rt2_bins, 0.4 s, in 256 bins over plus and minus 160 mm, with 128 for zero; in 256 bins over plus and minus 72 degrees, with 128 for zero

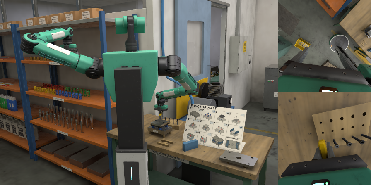R 634 -166 79, 0 -1 -100, -39 -92 1, 15. L 301 504 642, 0 0 -100, 0 -100 0, 110. Base. Camera -1424 -196 773, 97 11 -22, 10 -99 -4

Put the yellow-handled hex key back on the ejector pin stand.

0 128 128 125 128 128 128 255 128 128 128 128 128 128 0 128 128 128
